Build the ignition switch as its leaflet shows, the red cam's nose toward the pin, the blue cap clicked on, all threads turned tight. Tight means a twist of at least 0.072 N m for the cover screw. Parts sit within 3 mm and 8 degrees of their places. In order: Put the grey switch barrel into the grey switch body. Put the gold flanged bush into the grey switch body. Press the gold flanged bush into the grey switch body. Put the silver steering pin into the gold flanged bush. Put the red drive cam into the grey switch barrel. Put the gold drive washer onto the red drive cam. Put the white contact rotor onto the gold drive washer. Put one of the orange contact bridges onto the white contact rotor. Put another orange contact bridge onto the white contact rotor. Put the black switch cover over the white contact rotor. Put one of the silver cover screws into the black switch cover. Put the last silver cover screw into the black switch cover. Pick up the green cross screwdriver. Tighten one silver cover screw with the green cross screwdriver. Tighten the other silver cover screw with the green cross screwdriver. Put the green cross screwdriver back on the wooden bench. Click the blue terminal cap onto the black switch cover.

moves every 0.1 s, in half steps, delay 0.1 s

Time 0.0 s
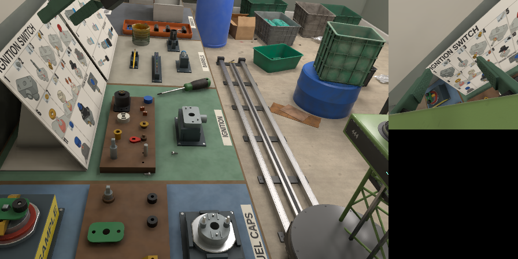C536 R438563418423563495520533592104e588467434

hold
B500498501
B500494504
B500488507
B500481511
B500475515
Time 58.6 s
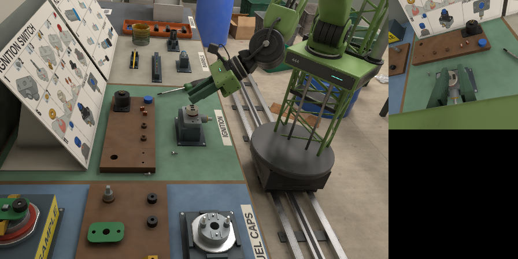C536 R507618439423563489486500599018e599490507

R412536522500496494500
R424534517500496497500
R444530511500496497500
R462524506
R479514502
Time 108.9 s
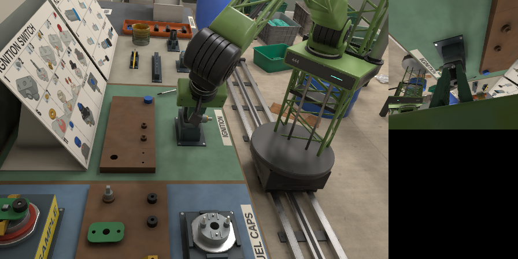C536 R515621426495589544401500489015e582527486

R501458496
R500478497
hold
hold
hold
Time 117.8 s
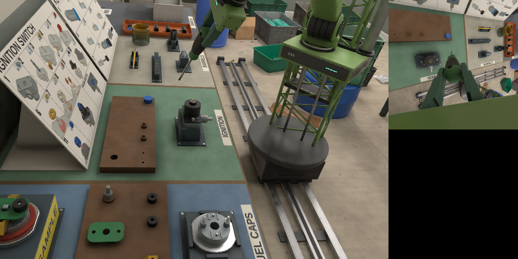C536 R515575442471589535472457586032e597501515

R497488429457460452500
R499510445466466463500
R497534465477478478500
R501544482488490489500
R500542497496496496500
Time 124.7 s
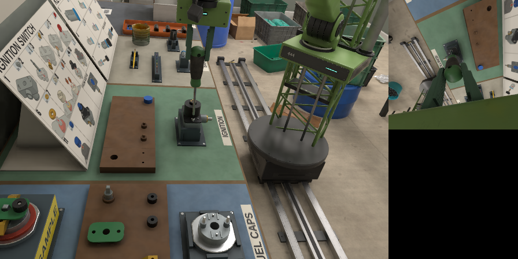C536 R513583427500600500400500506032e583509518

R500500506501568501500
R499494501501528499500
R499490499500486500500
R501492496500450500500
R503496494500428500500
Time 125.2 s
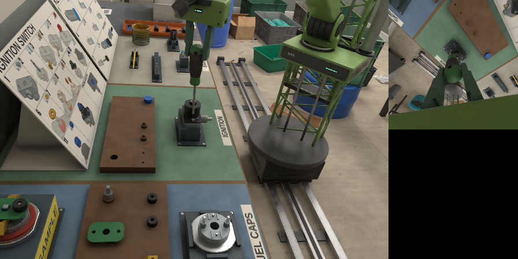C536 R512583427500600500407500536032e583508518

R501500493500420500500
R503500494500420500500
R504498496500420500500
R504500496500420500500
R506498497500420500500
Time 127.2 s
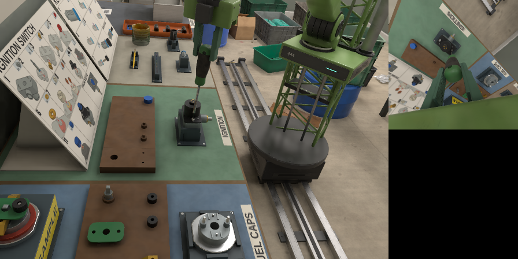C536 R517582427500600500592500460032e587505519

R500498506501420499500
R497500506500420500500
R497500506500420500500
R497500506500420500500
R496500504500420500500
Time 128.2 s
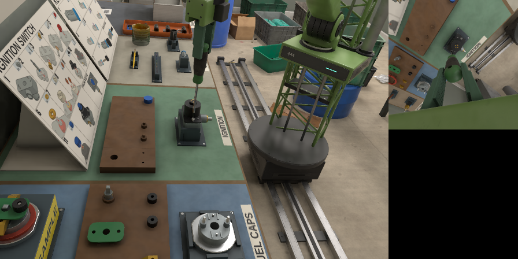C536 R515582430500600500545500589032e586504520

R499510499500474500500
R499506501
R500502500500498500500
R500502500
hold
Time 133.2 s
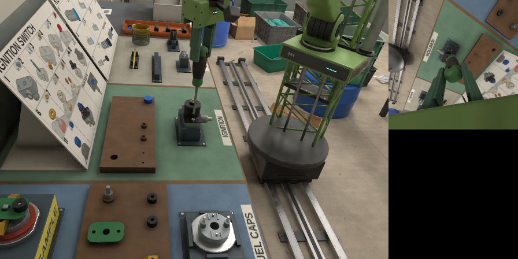C536 R514582425500600500442500419032e584509517

R507500498500420500500
R507498501500420500500
R506498503500420500500
R504500504500420500500
R504500504500420500500
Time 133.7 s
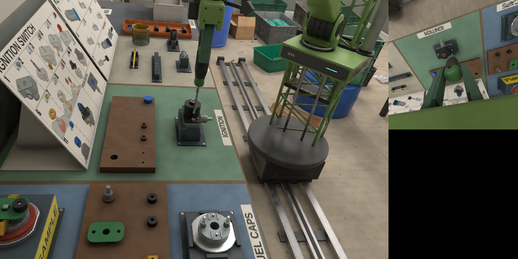C536 R516582425500600500514500401032e585508517

R504500504500420500500
R504500504501420499500
R503500506501420499500
R503500506500418500500
R502500507500418500500
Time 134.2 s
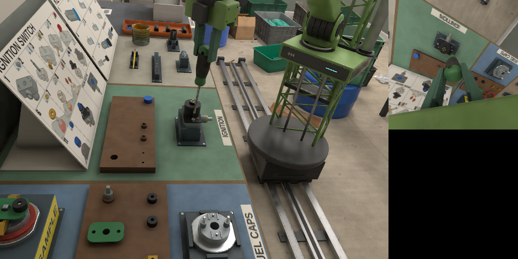C536 R517582427500600501579500438032e586506518

R500498506500420500500
R497500506500420500500
R499498507500420500500
R499498507500420500500
R497500506500420500500
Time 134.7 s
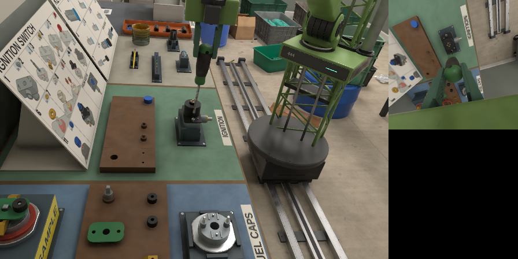C536 R517582428500600500599500510032e587504519

R496500504500420500500
R496498504500420500500
R494500503500418500500
R493500502500418500500
R494500500500422500500
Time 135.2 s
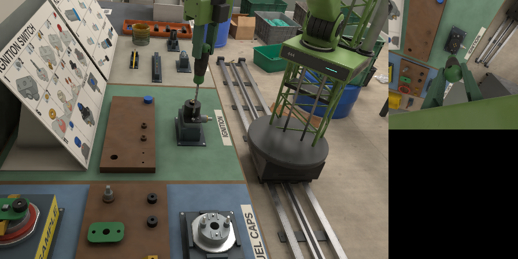C536 R516582430500600500564500577032e586504520

R497504500500440500500
R499510501500462500500
R497510500500482500500
hold
R500502500
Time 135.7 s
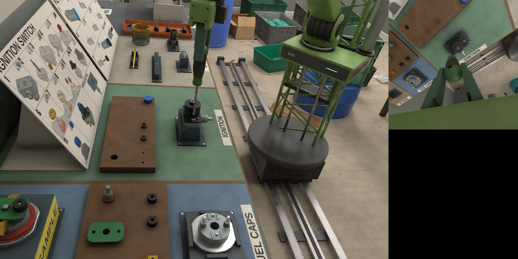C536 R515583430500600500529500596032e585505520

hold
hold
R501502499501526499500
R504502498500560500500
R507502498500578500500
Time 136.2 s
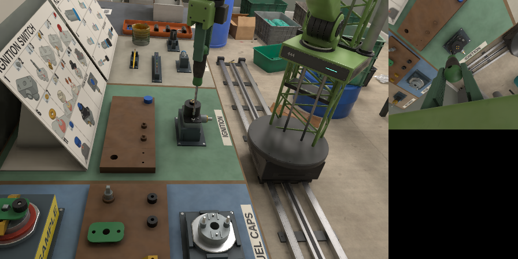C536 R515583430500600500542500591032e585505520

R507502498500580500500
R504502496500580500500
R504502496500580500500
R504502496500580500500
R503502494500580500500
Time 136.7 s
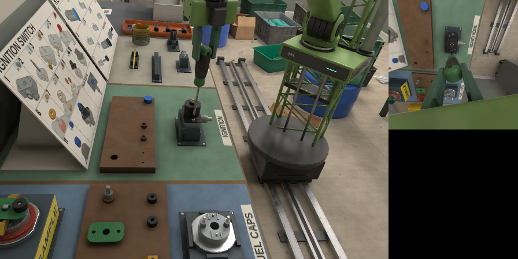C536 R517584429500600500593500537032e586504520

R503502494500580500500
R500502494500580500500
R500502494500578500500
R500502494500578500500
R500502494499580501500
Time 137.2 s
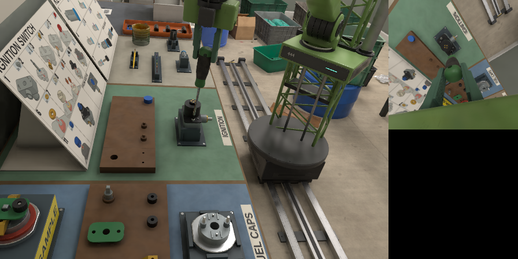C536 R517584427501600501593500463032e586506518

R497502494499580501500
R494502495500580500500
R494502495500580500500
R496502496501580501500
R494502497500580503500
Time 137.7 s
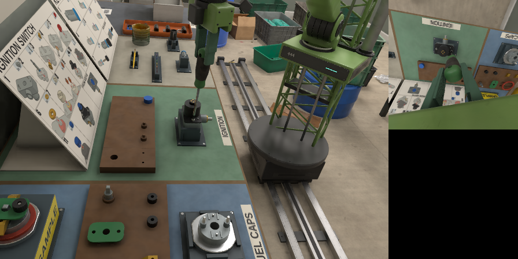C536 R517584426501600500542500409032e586507517

R493502499501582501500
R493502499500584500500
R493502499501582501500
R493502502501582501500
R493502502501582501500
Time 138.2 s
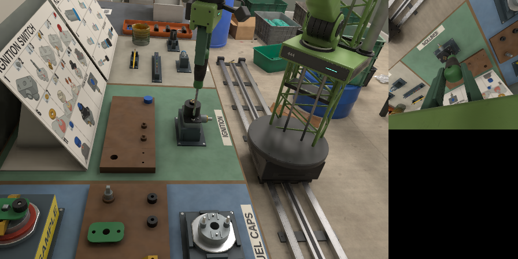C536 R515584425500600500467500406032e585508517

R493502502501582501500
R494502503501582499500
R493502504500584500500
R496502504500584500500
R496502504501582501500
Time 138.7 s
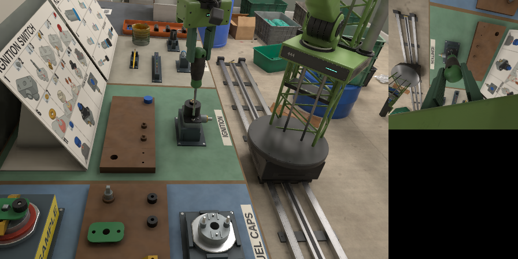C536 R513584426500600500410500457032e584509517

R497502506501582501500
R499502507500582500500
R499502507500582500500
R499502504501576501500
R500496503503538500500
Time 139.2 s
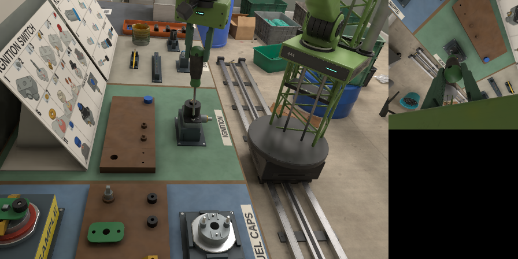C536 R513584427500600499405500533032e583508518

R500490500501494501500
R500490497500456500500
R503494494500430500500
R501502493501420499500
R503498494500420500500
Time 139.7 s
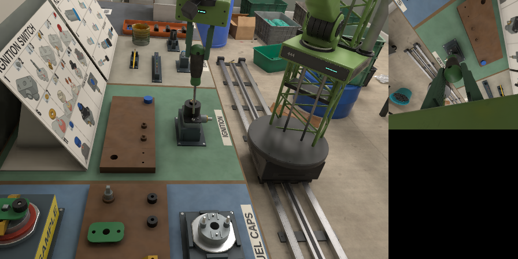C536 R513583427500600500400500506032e584508518

R503498494500420500500
R504498496500420500500
R504500496500420500500
R506500497499420499500
R506498497499420499500
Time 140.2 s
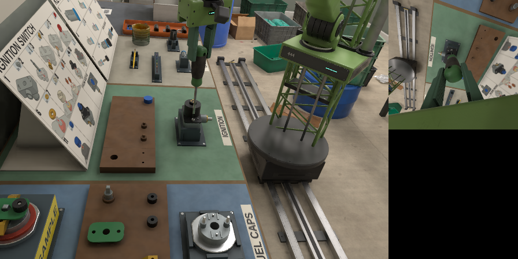C536 R514582425500600500424500435032e584509517

R506500500500420500500
R506500500500418500500
R507498501500418500500
R507500501500420500500
R507500501500420500500
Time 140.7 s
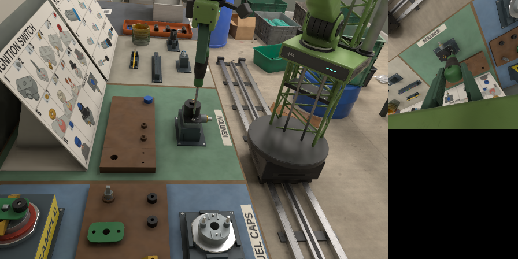C536 R516582425500600500490500400032e585508517

R503500503500420500500
R504500504500420500500
R506500505500420500500
R503500506500420500500
R500500506500420500500
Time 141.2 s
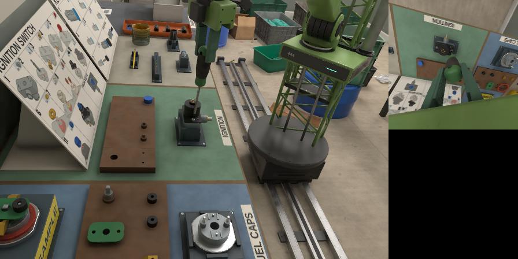C536 R517582426500600500562500421032e586506518

R502498507500418500500
R503498506500418500500
R500498506500420500500
R499500507501420501500
R499500507501420501500
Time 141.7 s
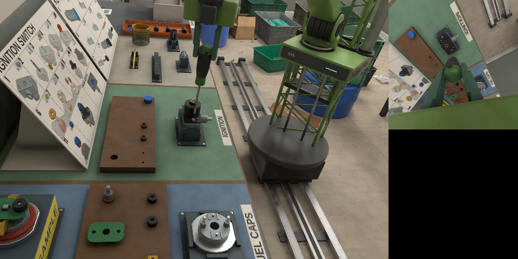C536 R517582427500600500598500478032e586505519

R497498506500420500500
R496500504500420500500
R496500504500420500500
R497500503500418500500
R494500503500418500500
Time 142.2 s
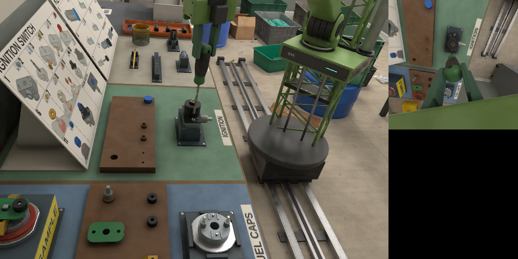C536 R516582429500600500581500558032e586504520

R493498502500420500500
R494500500500428500500
R496508502500448500500
R499512501500470500500
hold
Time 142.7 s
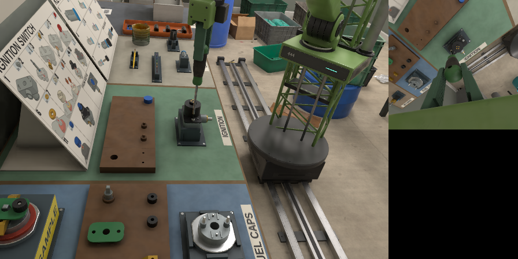C536 R515583430500600500532500595032e585504520

hold
R503502500501534499500
R504502498501566499500
R507502498500578500500
R506502497500580500500
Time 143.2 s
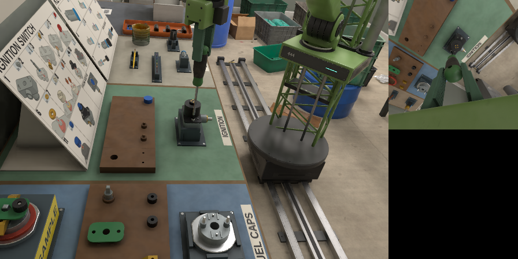C536 R515584430500600500552500586032e585505520

R506502497500582500500
R504502496500580500500
R504502496500580500500
R503502494500580500500
R503502494500580500500
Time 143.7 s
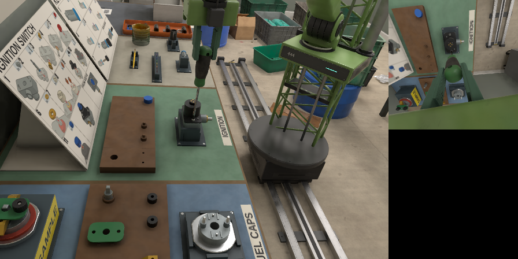C536 R517584429500600500598500519032e586504519

R501502493500578500500
R500502494500578500500
R498502493500580500500
R497502494499580501500
R497502494499580501500
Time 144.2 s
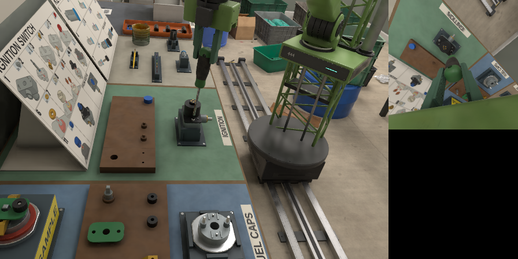C536 R517584427500600501589500454032e586506518

R496502496500580500500
R494502495500580500500
R494502497501580501500
R494502497501580501500
R494502497501582501500
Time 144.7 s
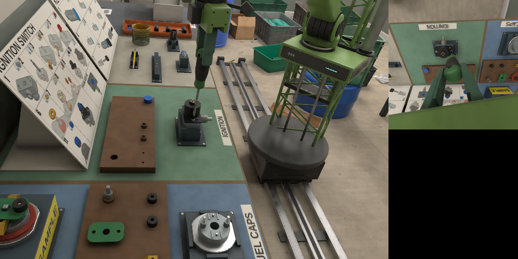C536 R516584425500600500525500403032e585508517

R493502499501584501500
R492502500501582501500
R493502502501582501500
R493502502501582501500
R494502503501582501500
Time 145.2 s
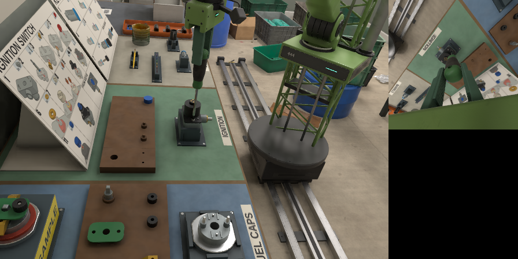C536 R515584425500600500449500414032e584509517

R493502504500582500500
R495502506500584500500
R496502504503584500500
R496502504503582500500
R497502506501582501500
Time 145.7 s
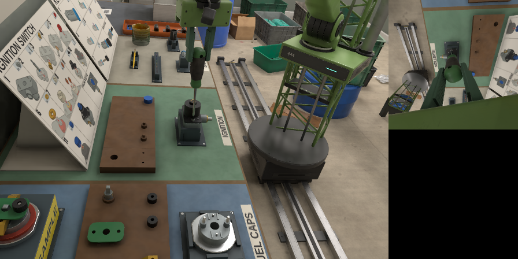C536 R513584426500600500405500468032e583509517

R499502507500582500500
R500502506500582500500
R499500504501568501500
R499494501501530501500
R499490499500486500500
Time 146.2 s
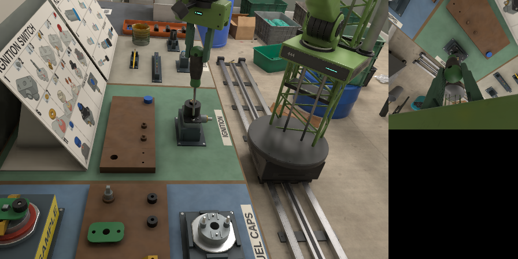C536 R513584428500600500408500540032e583508518

R501490496500450500500
R503496494500428500500
R503500494500420500500
R503500494500418500500
R503500494500420500500
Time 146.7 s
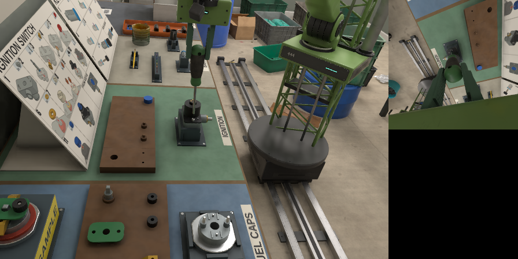C536 R513582426500600500401500488032e584509517

R504500496500420500500
R506498497500420500500
R506498497500420500500
R506500497500420500500
R506500500500420500500
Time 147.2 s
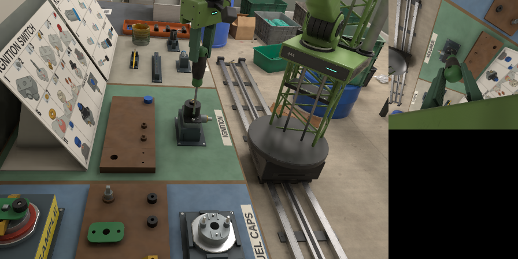C536 R514583425500600500437500422032e584509517

R506498500500420500500
R506500500501418499500
R507500501501418499500
R506500503500420500500
R504498504500420500500
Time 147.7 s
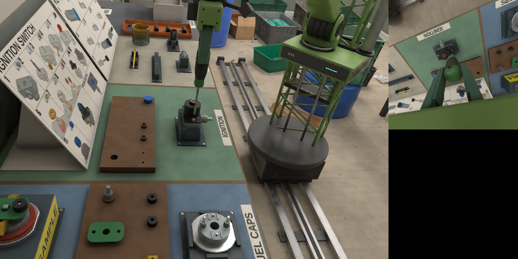C536 R516583425500600500509500400032e585508517

R504500504500420500500
R504502504500420500500
R504498507500420500500
R503498506500420500500
R500500506500420500500
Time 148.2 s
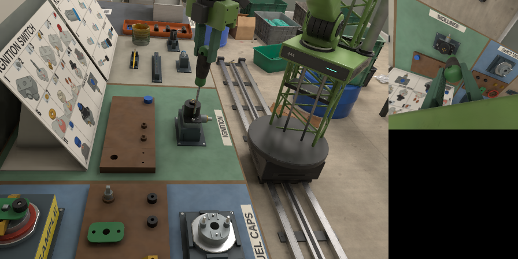C536 R517582427500600500575500434032e586506518

R500500506500418500500
R499498507501418499500
R499498507501420499500
R497500506500420500500
R499498504500420500500
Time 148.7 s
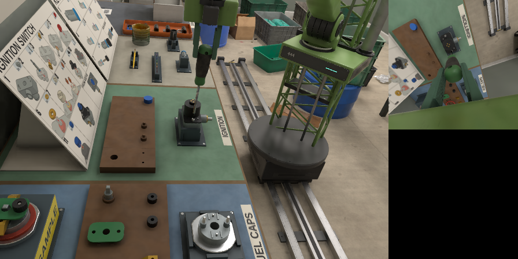C536 R517583428500600501600500504032e586505519

R497498506500420500500
R496502504500420500500
R496500504500420500500
R494500503500418500500
R493498502500418500500
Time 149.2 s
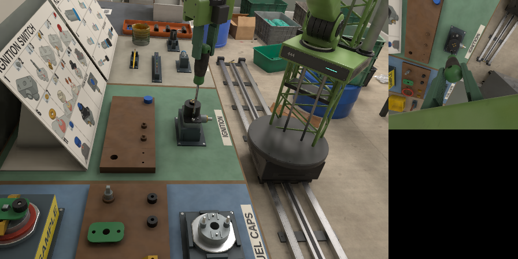C536 R516583429500600501575500567032e586504520

R494502500500430500500
R497510500500454500500
R499512501500476500500
R500504500500490500500
R500502500
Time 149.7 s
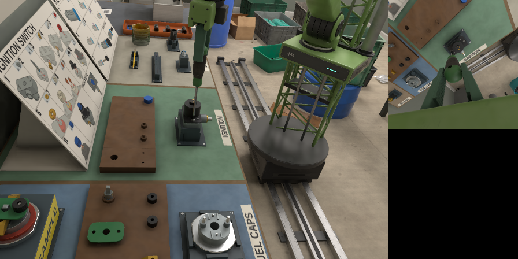C536 R515584430500600500530500596032e585505520

hold
hold
R503502500500534500500
R506502500500568500500
R507502498500580500500
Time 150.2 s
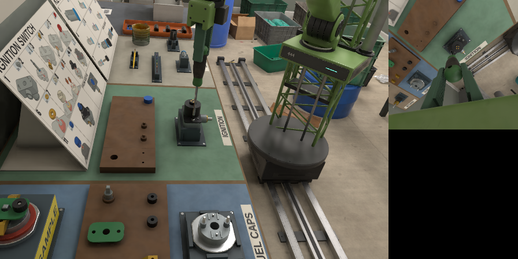C536 R515584430500600500545500589032e585504520

R506502497501580499500
R504502496501580499500
R504502496500580500500
R504502496500580500500
R504502496500578500500
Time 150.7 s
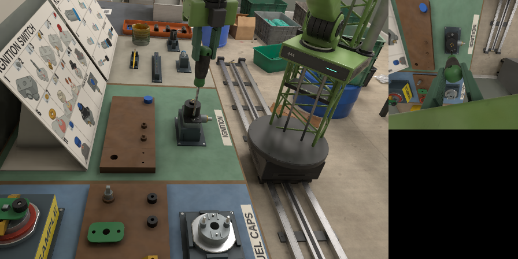C536 R517584429500600501594500534032e586505519

R503502494500578500500
R501502493499580501500
R500502494500580500500
R497502494500580500500
R497502494500580500500
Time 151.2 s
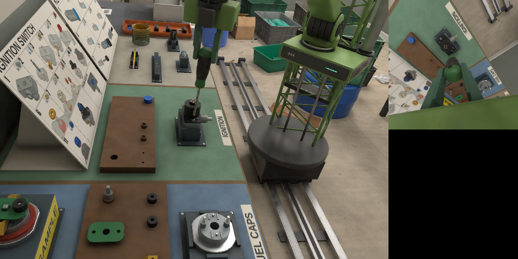C536 R517584427500600501592500460032e586506518

R497502494499580501500
R496502496499580501500
R496502496501578501500
R494502495501580501500
R494502497501582501500
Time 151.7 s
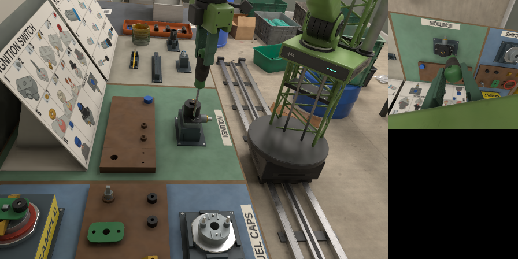C536 R517584426501600500540500408032e586507517

R493502499500582503500
R492502500501582501500
R493502499501582501500
R493502502501584501500
R493502502500584500500
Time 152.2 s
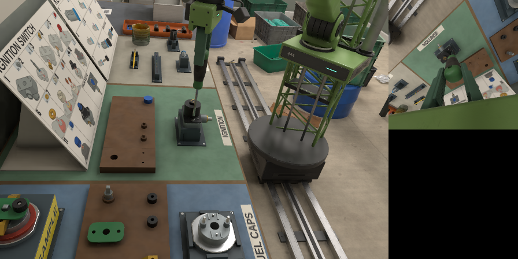C536 R515584425500600500471500404032e585509517

R492502503500582500500
R494502503501582501500
R496502504501582501500
R496502504500582500500
R496502504500582500500
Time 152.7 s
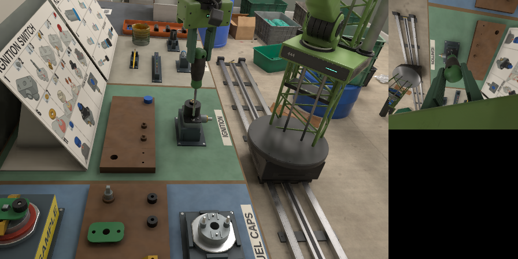C536 R514584426500600500412500453032e584509517

R497502506501582501500
R497502506501582501500
R499502507500582500500
R500500506501570501500
R500494503501530501500
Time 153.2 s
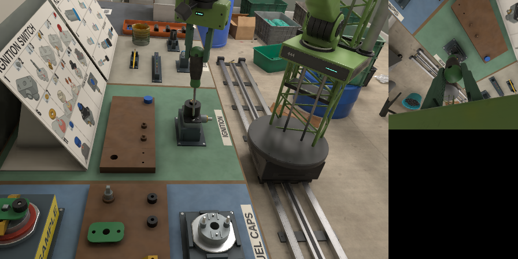C536 R513584427500600499406500535032e583508518

R500490497503486500500
R500492497500450500500
R501498493500428500500
R503496494500420500500
R504500493500418500500
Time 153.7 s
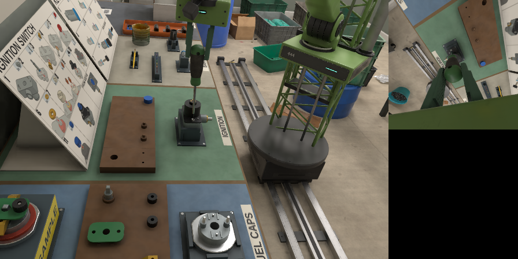C536 R513582427500600500400500503032e584509518

R504500496500420500500
R504498496500420500500
R504500496500420500500
R506500497500420500500
R506498500501420499500
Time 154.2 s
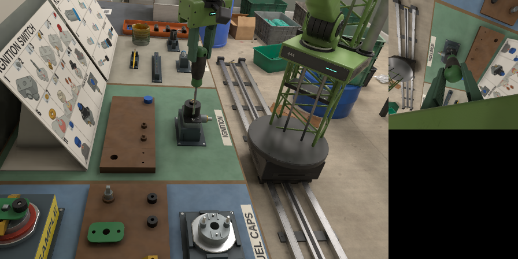C536 R514583425500600500426500433032e584509517

R506500500501420499500
R506500500499420499500
R506498500499418499500
R506498503500418500500
R506502503500420500500
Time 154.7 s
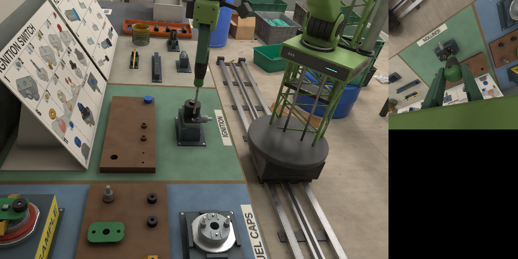C536 R516582425500600500493500400032e585508517

R506498503500420500500
R504500504500420500500
R504502504500420500500
R503498506500420500500
R503498506500420500500
